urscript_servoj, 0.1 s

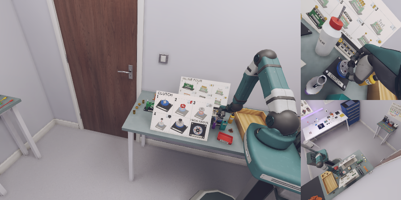R joints 71 51 125 -37 5, 237 -446 64, 7 -5 -100, 27 -96 7, 8, tips 12 31 105, 18 63 107, 6 44 64. Torso joints 766. Base. Camera 417 717 859, 29 -78 -55, -92 -38 6
servoj([1.2309, 0.8900, 2.1804, -0.6454, 0.0839])
rq_move(234)
set_thumb([0.012, 0.031, 0.105])
set_index([0.018, 0.063, 0.107])
set_middle([0.006, 0.044, 0.064])
set_torso([0.766])
set_base([0.000, 0.000, 0.0000])

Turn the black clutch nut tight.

servoj([1.2436, 0.8998, 2.1955, -0.6883, 0.2308])
rq_move(255)
set_thumb([0.020, 0.052, 0.095])
set_index([0.023, 0.042, 0.094])
set_middle([0.006, 0.045, 0.063])
set_base([0.000, 0.000, 0.0002])
